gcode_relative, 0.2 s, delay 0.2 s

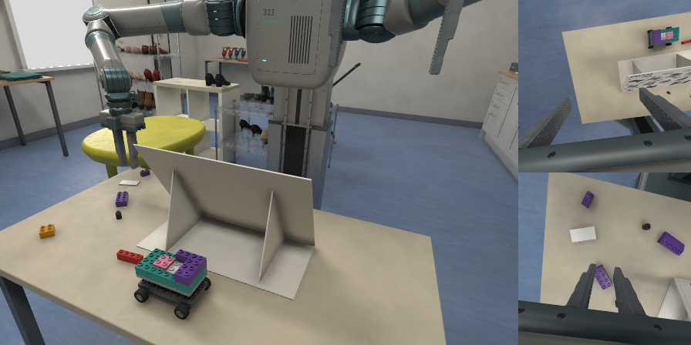R 383 -422 853, 1 0 -100, -6 100 0, 34. L 551 285 1216, 0 0 -100, 0 -100 0, 128. Base. Camera 1050 301 1249, -84 -34 -42, -39 92 3

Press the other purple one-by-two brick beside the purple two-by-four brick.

T1 G91 G1 X-39.5 Y-20.9 Z-14.0 A0.0 B-0.2 C-7.2 S33.6
